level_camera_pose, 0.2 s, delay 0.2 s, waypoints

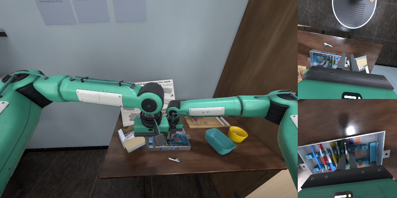R 125 502 403, 0 100 -1, 100 0 2, 12. L 8 346 243, 0 100 0, -100 0 -3, 14. Base. Camera 1297, 0 50 86, 100 0 0
R531625351500600499600500502012 L502586311500600500400500497014 B500500500

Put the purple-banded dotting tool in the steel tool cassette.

R531624351500600500600500502012 L502587311500600501400500499014
